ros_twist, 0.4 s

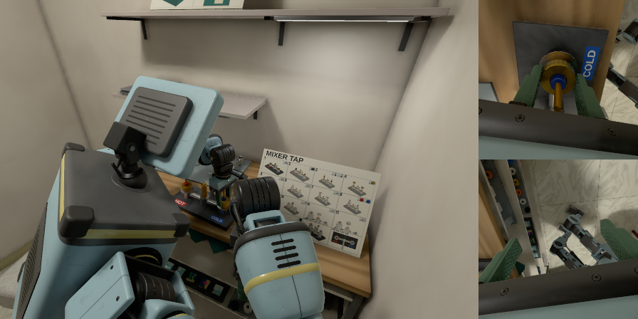R 299 -302 218, 0 0 -100, -77 -63 0, 110. L 442 73 84, 0 0 -100, -95 -32 0, 44. Base. Camera 99 -544 687, 48 72 -51, 83 -55 1

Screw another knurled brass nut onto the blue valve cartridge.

right_twist: {linear: {x: 0.000, y: 0.000, z: 0.000}, angular: {x: 0.00, y: 0.00, z: 0.00}}
right_gripper: {position: 0.110}
left_twist: {linear: {x: 0.000, y: 0.000, z: 0.000}, angular: {x: 0.00, y: 0.00, z: -0.01}}
left_gripper: {position: 0.059}
cmd_vel: {linear: {x: 0.000, y: 0.000}, angular: {z: 0.000}}
